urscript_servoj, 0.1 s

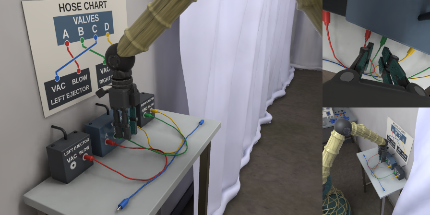R joints 146 -3 7 100 0 -47 7, 751 -131 979, -2 1 -100, 2 -100 -1, 26. Torso joints 557. Camera 305 540 1384, 40 -83 -38, -91 -42 -2
servoj([2.5564, -0.0570, 0.1196, 1.7494, -0.0066, -0.8198, 0.1165])
rq_move(196)
set_torso([0.557])

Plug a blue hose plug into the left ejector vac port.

servoj([2.5849, -0.0506, 0.1667, 1.7771, -0.0442, -0.8249, 0.0400])
rq_move(182)
